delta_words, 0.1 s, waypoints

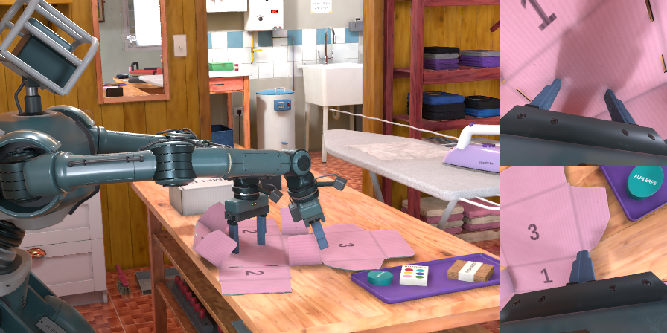R 153 521 1626, 31 94 13, 5 12 -99, 0. L -19 562 1757, 1 100 -1, -70 0 -71, 82. Base. Camera 577, -1 20 98, 100 3 0

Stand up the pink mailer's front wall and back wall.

R left 14 up 12 away 1 tipleft 1 open 1 L left 1 down 17 away 2 tipleft 1 open 1 B500500500
